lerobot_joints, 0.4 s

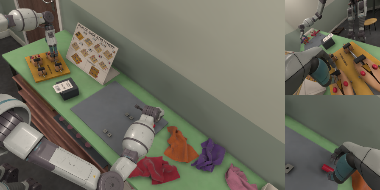R joints 34 62 -8 91 52 -60 24, 702 -623 54, 1 5 -100, 97 -26 0, 36, tips 21 30 153, 34 86 155, 9 86 154. L joints 109 31 -108 43 -43 89 64, 834 295 95, 1 1 -100, 52 85 1, 28, tips 22 -34 154, 33 -83 155, 9 -82 154. Torso joints 483. Base. Camera -210 -835 1303, 64 22 -74, 45 -88 13
{"right_j1.pos": 34.3, "right_j2.pos": 62.1, "right_j3.pos": -8.1, "right_j4.pos": 91.4, "right_j5.pos": 51.6, "right_j6.pos": -59.7, "right_j7.pos": 23.7, "right_grip.pos": 30, "right_thumb_x.pos": 21.3, "right_thumb_y.pos": 29.7, "right_thumb_z.pos": 152.8, "right_index_x.pos": 33.7, "right_index_y.pos": 86.0, "right_index_z.pos": 154.6, "right_middle_x.pos": 8.6, "right_middle_y.pos": 85.6, "right_middle_z.pos": 154.2, "left_j1.pos": 109.0, "left_j2.pos": 31.0, "left_j3.pos": -108.0, "left_j4.pos": 43.3, "left_j5.pos": -43.5, "left_j6.pos": 88.7, "left_j7.pos": 64.5, "left_grip.pos": 24, "left_thumb_x.pos": 21.6, "left_thumb_y.pos": -33.8, "left_thumb_z.pos": 153.6, "left_index_x.pos": 33.4, "left_index_y.pos": -82.5, "left_index_z.pos": 154.6, "left_middle_x.pos": 8.6, "left_middle_y.pos": -82.5, "left_middle_z.pos": 153.8, "t1.pos": 482.5, "forward.pos": 0.0, "left.pos": 0.0, "turn_left.pos": 0.0}

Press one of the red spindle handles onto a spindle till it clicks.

{"right_j1.pos": 34.0, "right_j2.pos": 60.7, "right_j3.pos": -8.9, "right_j4.pos": 89.9, "right_j5.pos": 50.3, "right_j6.pos": -58.0, "right_j7.pos": 23.2, "right_grip.pos": 30, "right_thumb_x.pos": 21.1, "right_thumb_y.pos": 29.4, "right_thumb_z.pos": 152.9, "right_index_x.pos": 33.8, "right_index_y.pos": 86.0, "right_index_z.pos": 154.6, "right_middle_x.pos": 8.6, "right_middle_y.pos": 85.6, "right_middle_z.pos": 154.0, "left_j1.pos": 107.9, "left_j2.pos": 30.5, "left_j3.pos": -107.9, "left_j4.pos": 42.4, "left_j5.pos": -43.7, "left_j6.pos": 88.1, "left_j7.pos": 63.8, "left_grip.pos": 24, "left_thumb_x.pos": 21.7, "left_thumb_y.pos": -33.4, "left_thumb_z.pos": 153.7, "left_index_x.pos": 33.5, "left_index_y.pos": -82.2, "left_index_z.pos": 154.3, "left_middle_x.pos": 8.6, "left_middle_y.pos": -82.7, "left_middle_z.pos": 153.9, "t1.pos": 482.5, "forward.pos": 0.0, "left.pos": 0.0, "turn_left.pos": 0.0}
